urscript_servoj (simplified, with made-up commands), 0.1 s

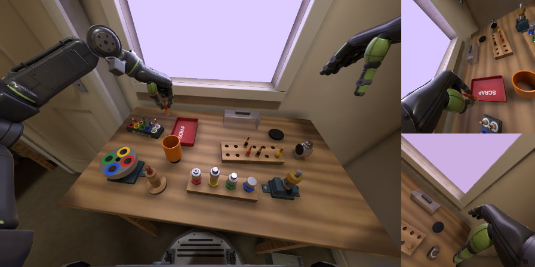R joints 117 68 -72 100 -92 99 -149, 440 -360 264, 0 0 -100, 100 0 0, 96, tips 15 -12 123, 21 106 124, 4 106 125, -13 107 122, -28 104 102. L joints 98 44 -77 89 109 -73 -19, 510 127 141, 0 -2 -100, -39 92 -2, 0, tips 15 -36 125, 16 -58 125, 7 -44 68, -9 -41 61, -21 -40 56. Torso joints 263. Camera 102 -1 413, 70 0 -72, 0 -100 0
right: servoj([2.0502, 1.1938, -1.2620, 1.7513, -1.6030, 1.7335, -2.5954])
right: rq_move(0)
right: set_thumb([0.015, -0.012, 0.123])
right: set_index([0.021, 0.106, 0.124])
right: set_middle([0.004, 0.106, 0.125])
right: set_ring([-0.013, 0.107, 0.122])
right: set_little([-0.028, 0.104, 0.102])
left: servoj([1.7076, 0.7605, -1.3374, 1.5609, 1.8968, -1.2724, -0.3393])
left: rq_move(254)
left: set_thumb([0.015, -0.036, 0.125])
left: set_index([0.016, -0.058, 0.125])
left: set_middle([0.007, -0.044, 0.068])
left: set_ring([-0.009, -0.041, 0.061])
left: set_little([-0.021, -0.040, 0.056])
set_torso([0.263])

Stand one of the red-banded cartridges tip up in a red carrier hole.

right: servoj([2.0536, 1.1900, -1.2612, 1.7461, -1.6026, 1.7380, -2.5969])
left: servoj([1.6979, 0.8276, -1.3353, 1.4790, 1.9461, -1.3207, -0.4860])
left: rq_move(255)
left: set_thumb([0.015, -0.042, 0.123])
left: set_index([0.017, -0.053, 0.124])
left: set_ring([-0.010, -0.041, 0.061])
set_torso([0.261])
